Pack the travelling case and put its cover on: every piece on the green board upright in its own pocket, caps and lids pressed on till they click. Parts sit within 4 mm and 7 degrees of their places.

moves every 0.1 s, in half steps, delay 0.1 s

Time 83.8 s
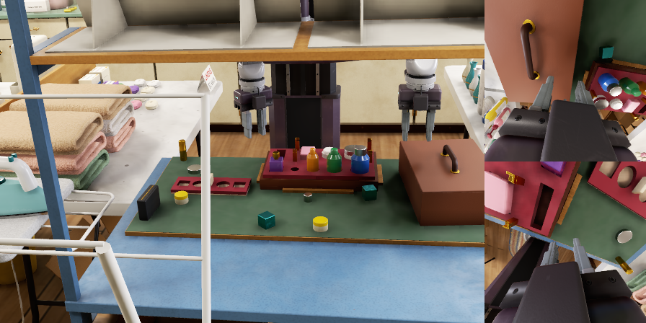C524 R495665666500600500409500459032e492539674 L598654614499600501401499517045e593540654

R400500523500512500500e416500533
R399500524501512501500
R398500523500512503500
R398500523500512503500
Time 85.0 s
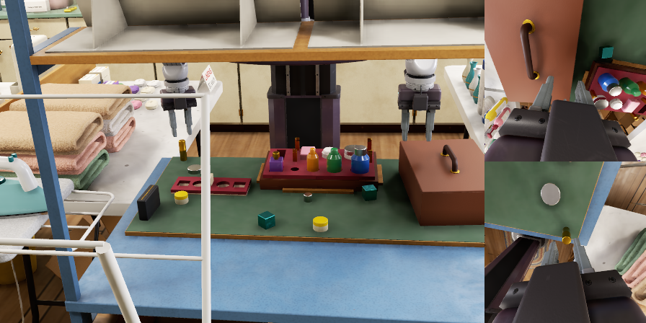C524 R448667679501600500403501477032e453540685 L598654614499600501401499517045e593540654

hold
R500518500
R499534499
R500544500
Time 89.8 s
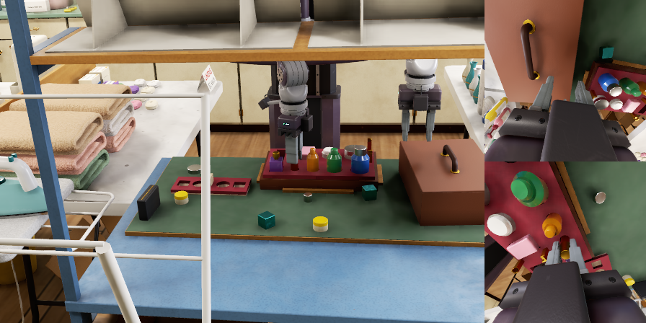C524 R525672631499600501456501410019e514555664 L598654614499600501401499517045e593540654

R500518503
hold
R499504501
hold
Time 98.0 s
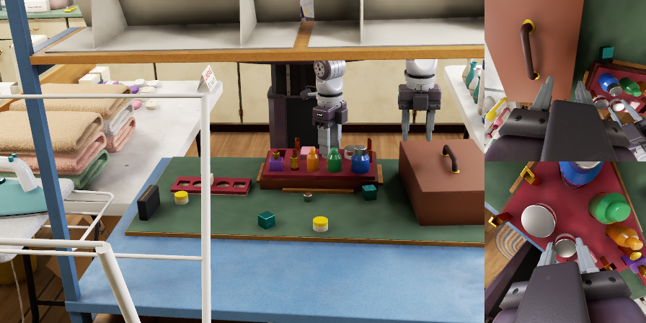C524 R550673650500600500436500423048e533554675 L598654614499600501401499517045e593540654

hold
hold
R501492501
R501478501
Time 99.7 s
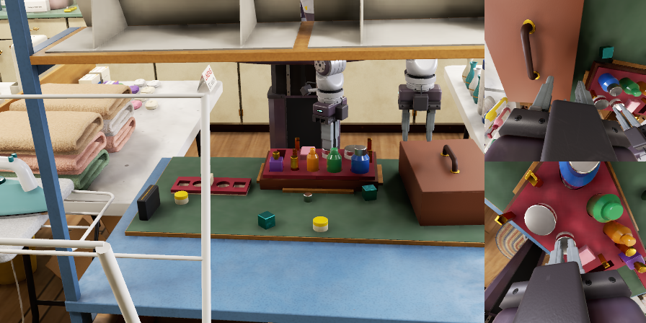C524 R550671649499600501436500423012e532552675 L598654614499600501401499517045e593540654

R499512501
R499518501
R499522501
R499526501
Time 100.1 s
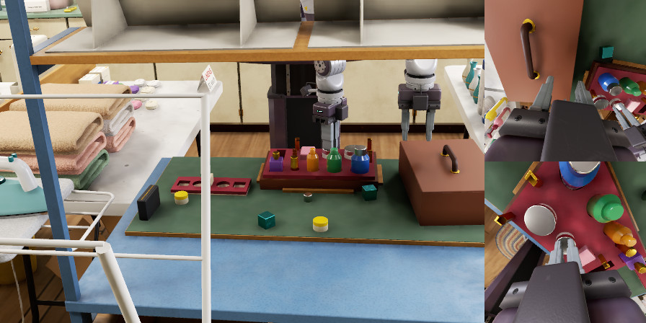C524 R550671649500600500436500423012e532553675 L598653614499600501401499517045e593540654

R499526501
R499524501
R499518501
R499512501
R499508501
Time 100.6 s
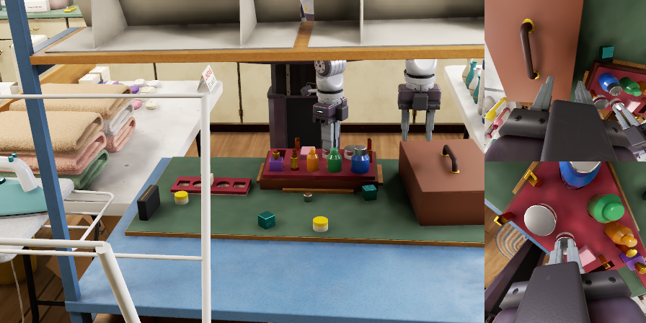C524 R550671649499600501436500423012e532552675 L598654614499600501401499517045e593540654

R499506501
hold
hold
R489492500500504500508
R475480497500508500500
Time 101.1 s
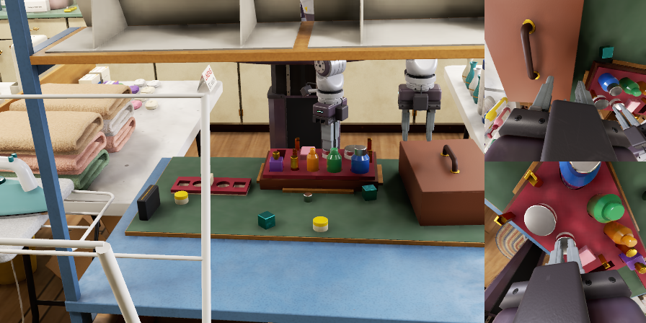C524 R549670649499600501435500424020e532552675 L598654614499600501401499517045e593540654

R452474490500518500500
R431476486500526500500
R417480480500530500500
R410482478500534500500
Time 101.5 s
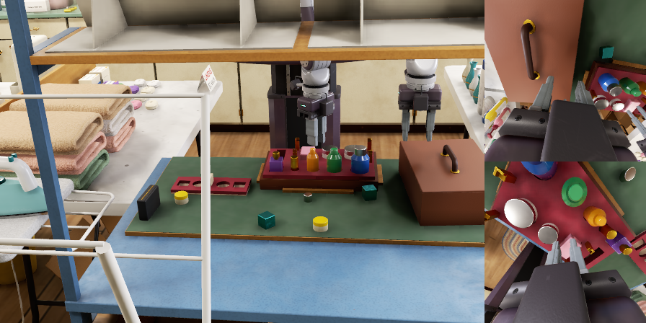C524 R536665646500600501423501436020e522546673 L598654614499600501401499517045e593540654

R407484481500534500500
R406486479499534501500
R407492478500536503500
R407496478500536503500
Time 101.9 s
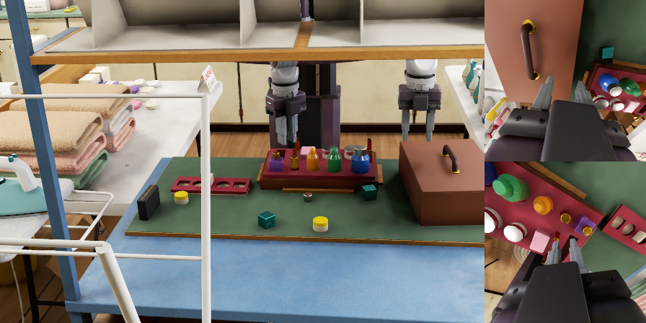C524 R517662641500600501409501458020e508542670 L598654614499600501401499517045e593540654

R406506479499534501500
R407514481500534500500
R406522479501534501500
R407526478500536503500
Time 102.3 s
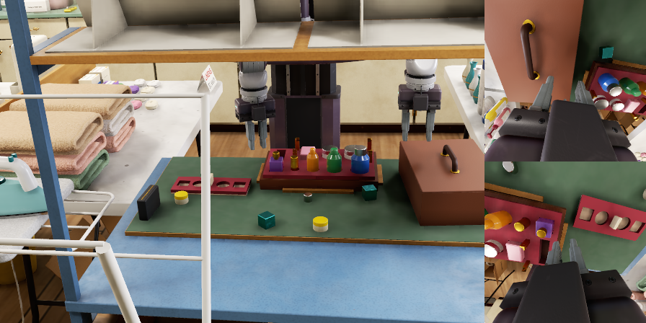C524 R497664636501600501401501483020e494544666 L598654614499600501401499517045e593540654

R407530478499536501500
R409530479499534501500
R417528482499530501500
R431524486499526501500
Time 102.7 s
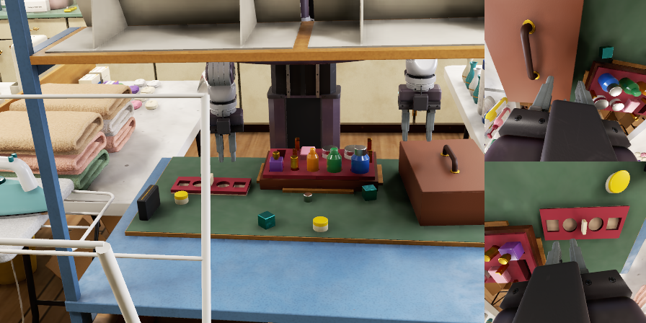C524 R478670632501600501400501508020e481551663 L598654614499600501401499517045e593540654

R451520489500518503500
R469516494500512503500
R486512497
hold
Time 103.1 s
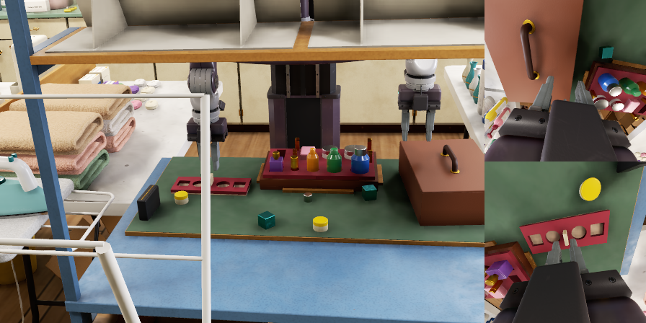C524 R470673630500600501402500518020e476555662 L598654614499600501401499517045e593540654

R499502501
hold
hold
R501514501
R500526500499500499500
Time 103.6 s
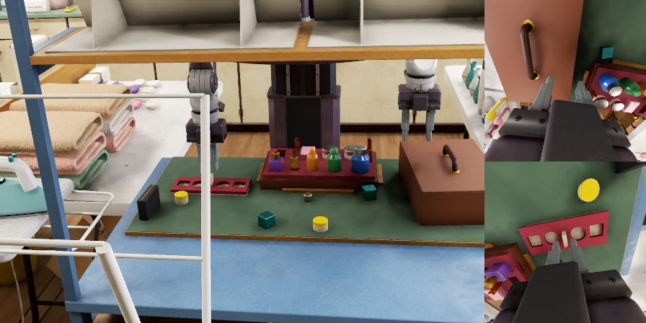C524 R470674630500600501402500518020e476556662 L598654614499600501401499517045e593540654

R499536501
R500540503
R501532501
R501520501
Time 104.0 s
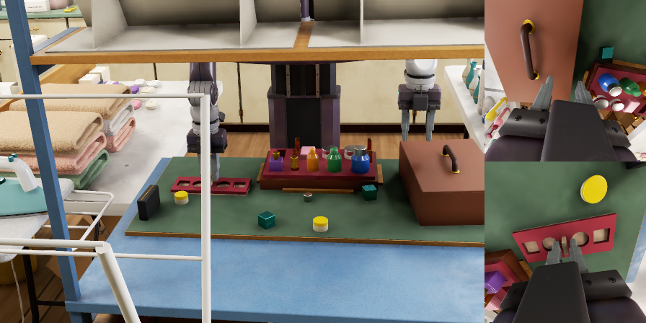C524 R470682630501600501402500518020e476562660 L598654614499600501401499517045e593540654

R499510501
hold
hold
hold
R501500501500500500480
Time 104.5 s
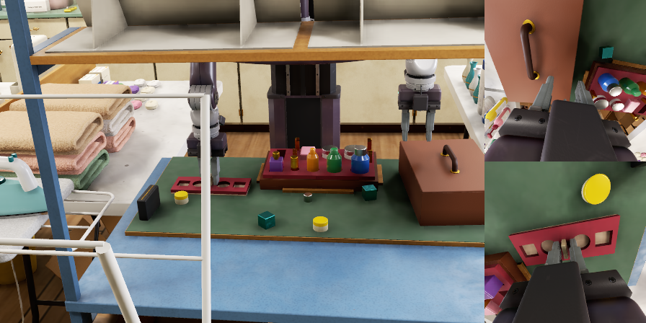C524 R470683630500600501402500518020e476563660 L598654614499600501401499517045e593540654

hold
hold
hold
R500494503
R503482503
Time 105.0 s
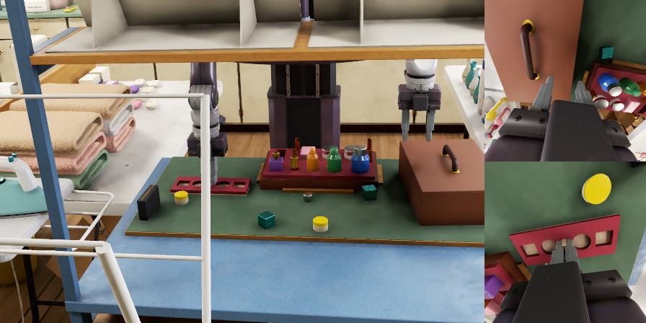C524 R470683630500600501402500518007e476563660 L598654614499600501401499517045e593540654

R513464505
R524446508
R535430511
R545420512
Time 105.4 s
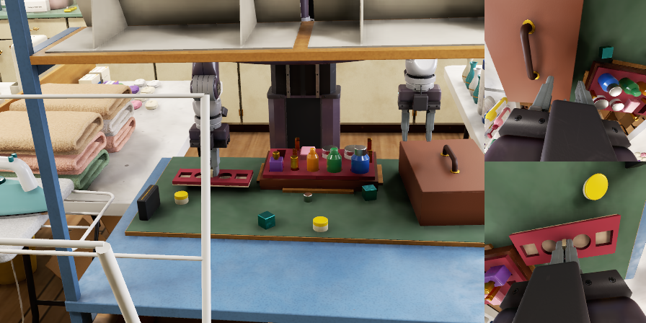C524 R474673631500600500402500518007e480552663 L598654614499600501401499517045e593540654

R556424516
R570436519
R582456522500498500500
R593476525
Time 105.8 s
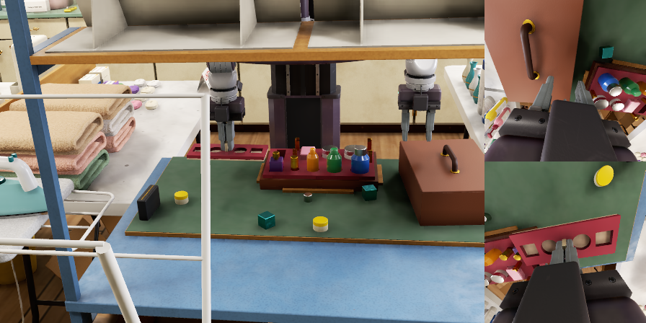C524 R487658634500600500402500518007e490539669 L598654614499600501401499517045e593540654

R600488527
R601492525
R601496525
R601500528
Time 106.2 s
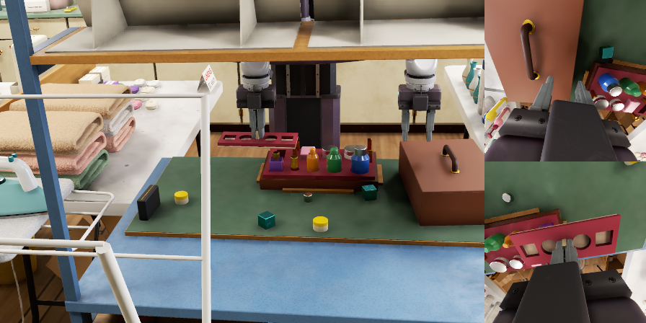C524 R508655639499600500402499517007e504537672 L598654614499600501401499517045e593540654

R601502528501498499500
R603502527
R603508527
R600518527
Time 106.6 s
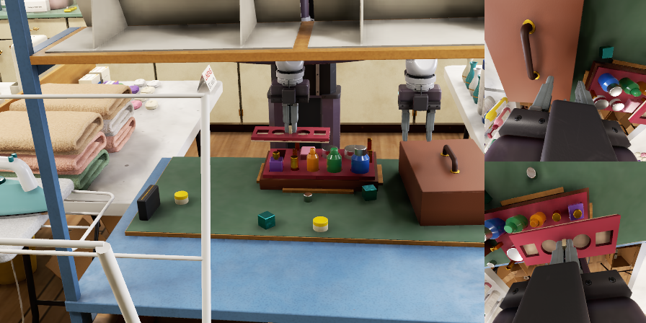C524 R529655644499600500401499516007e518538676 L598654614499600501401499517045e593540654

R591524524
R579526522
R560524517
R541522511
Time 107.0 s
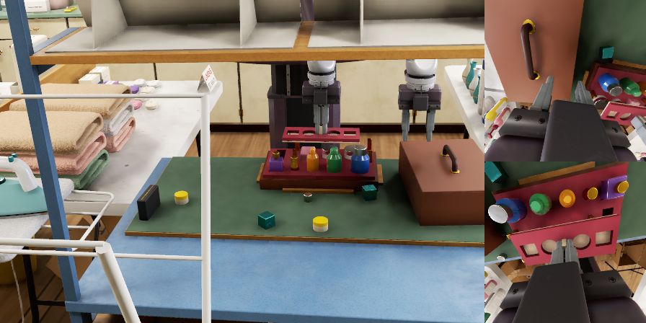C524 R548659648499600500401499516007e529544679 L598654614499600501401499517045e593540654

R522516506
hold
R503502503
R500500503
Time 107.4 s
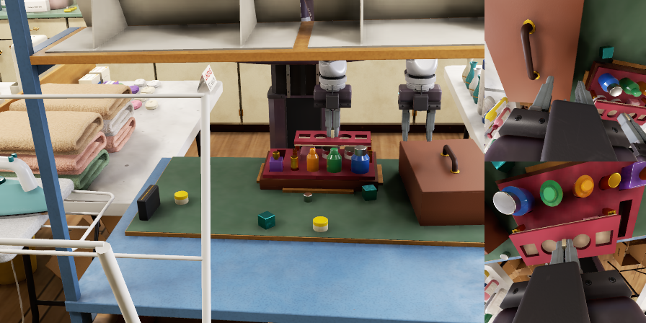C524 R552662649499600500401499516007e531546679 L598654614499600501401499517045e593540654

hold
R499504501
R499510501
R497514503499498499500
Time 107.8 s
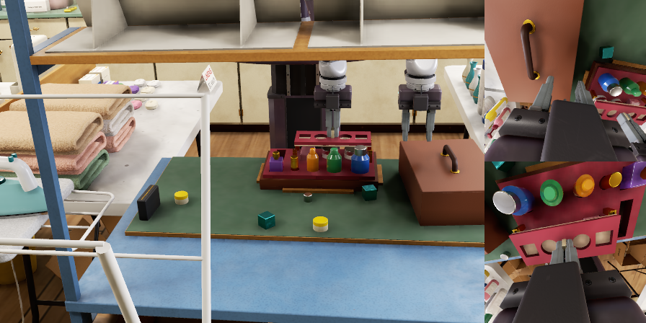C524 R552663649499600501401499516007e531546678 L598654614499600501401499517045e593540654

R497516503
R499516501
R499512501
R500508503
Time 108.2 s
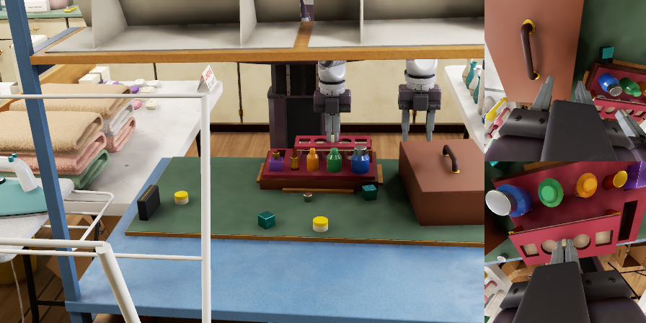C524 R552666649500600500401500516007e532548678 L598654614499600501401499517045e593540654

hold
hold
R500502503500500500539
hold
hold
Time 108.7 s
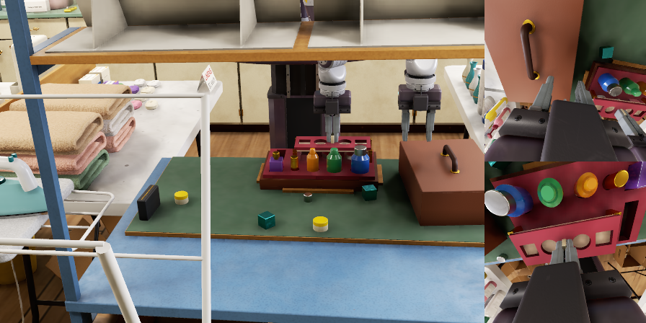C524 R552666650500600500401500516027e532549678 L598654614499600501401499517045e593540654

R499502501
R497492500
R494476500
R479462495
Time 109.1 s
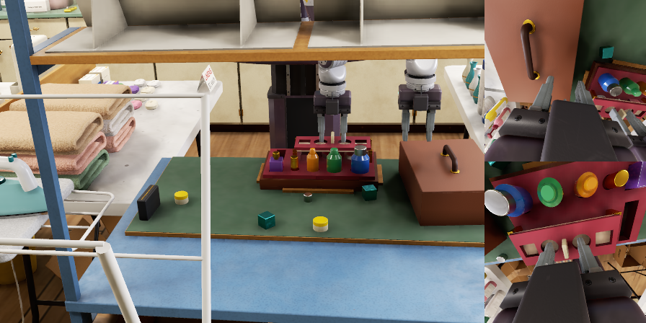C524 R552664649500600500401500516046e531547678 L598654614499600501401499517045e593540654

R456456486
R434466477
R413488470
R403504465
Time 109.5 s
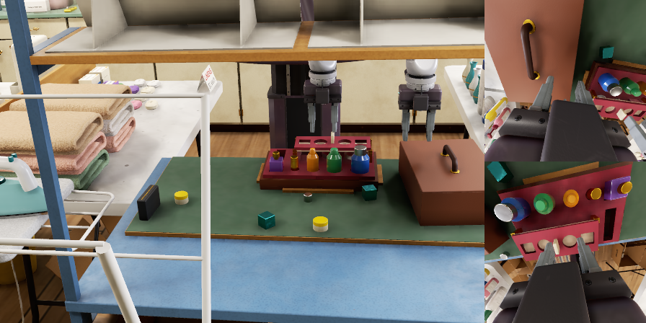C524 R541656645500600500401500516046e521540676 L598654614499600501401499517045e593540654

R402510464
R402512466499498501500
R402512466
R400512465
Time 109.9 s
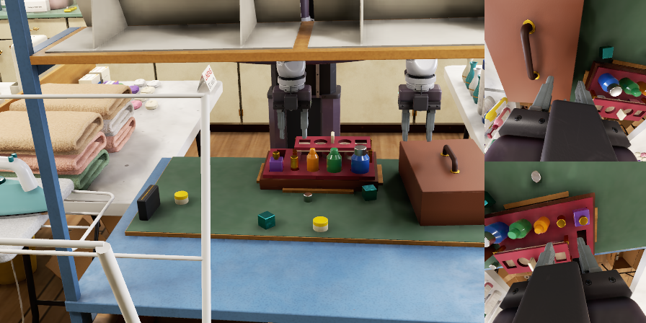C524 R520658638501600500401501515046e508541670 L598654614499600501401499517045e593540654

R400512465
R400516465500498503500
R402520464
R403526465
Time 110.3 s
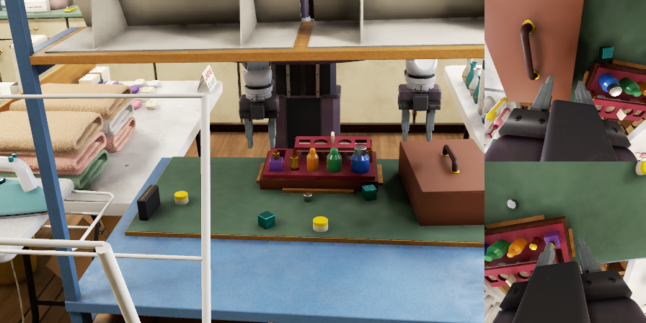C524 R499661630500600501401500514046e494546665 L598654614499600501401499517045e593540654

R405528466
R405530466499498501500
R405530466
R403530465
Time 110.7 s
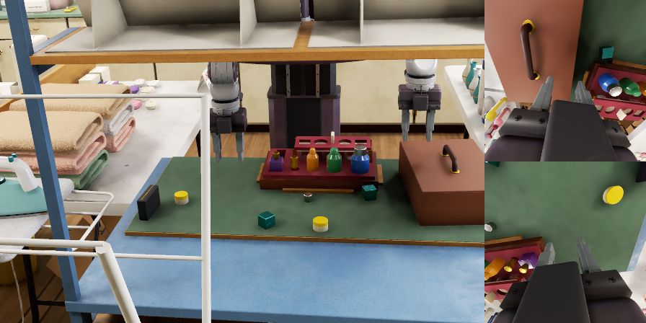C524 R479666622501600501401501513046e481554662 L598654614499600501401499517045e593540654

R405530466
R412528468
R424526473
R441524479499498501500
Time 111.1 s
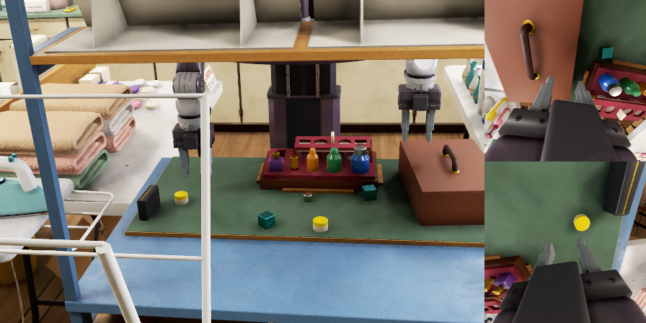C524 R459672615501600501401501513046e470565660 L598654614499600501401499517045e593540654

R462524486
R480520494
R493510498
hold
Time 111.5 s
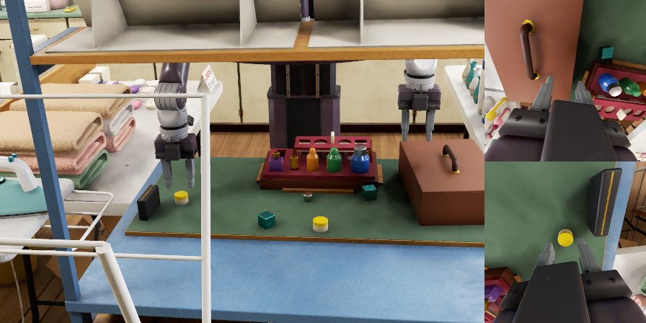C524 R452676612501600501401501512046e467571660 L598654614499600501401499517045e593540654

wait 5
R501500501
hold
hold
hold
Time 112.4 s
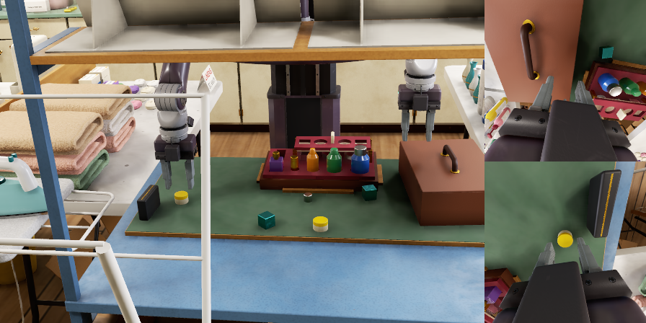C524 R452676612500600500401500512046e467571659 L598654614499600501401499517045e593540654

R500522503
R500540503
R500538503
R500528500500502500500
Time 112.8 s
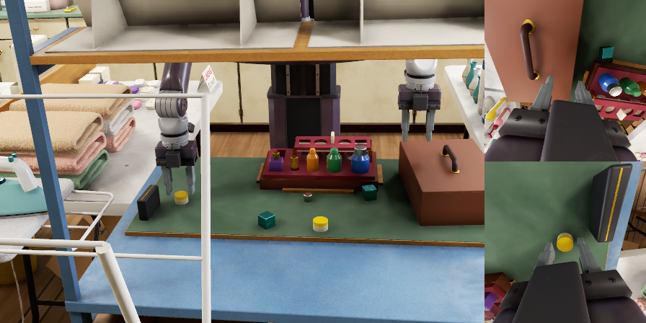C524 R452682612500600501401500512046e467576659 L598654614499600501401499517045e593540654

hold
hold
R500502503
hold
